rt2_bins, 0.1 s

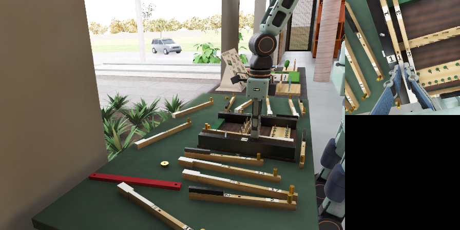R 339 306 65, 2 1 -100, 0 -100 -1, 10. Base. Camera 234 1129 405, 42 -85 -32, -90 -43 -5

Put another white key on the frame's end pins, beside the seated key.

0 128 128 126 128 128 128 254 128 128 128
